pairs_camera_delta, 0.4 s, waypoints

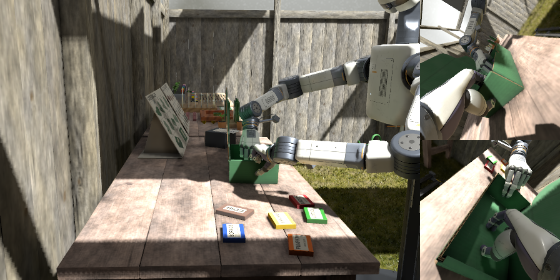R 168 98 1504, -1 98 21, -6 21 -98, 43, tips 16 18 124, 24 76 125, 6 76 125, -10 40 65, -21 39 58. L 164 106 1330, -40 70 60, -5 63 -77, 10, tips 13 -37 121, 24 -61 124, 7 -63 126, -10 -43 56, -22 -42 51. Base. Camera 428, 0 -98 -21

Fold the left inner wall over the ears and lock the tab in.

R: position x=+1 y=+13 z=+6 rotation rx=+0.1 ry=+0.1 rz=-0.3 grip=+2 thumb thumb_x=+0 thumb_y=-1 thumb_z=+0 index index_x=+0 index_y=+0 index_z=+1 middle middle_x=+0 middle_y=+1 middle_z=+1 ring ring_x=+0 ring_y=+0 ring_z=+0 little little_x=+0 little_y=+0 little_z=+0 | L: position x=-2 y=-1 z=+2 rotation rx=+0.9 ry=+0.0 rz=+0.2 grip=-9 thumb thumb_x=+7 thumb_y=-20 thumb_z=-8 index index_x=-2 index_y=+9 index_z=-4 middle middle_x=-2 middle_y=+17 middle_z=-9 ring ring_x=+0 ring_y=+0 ring_z=+0 little little_x=+0 little_y=+0 little_z=+0 | base forward=+0 left=+0 turn_left=+0.0
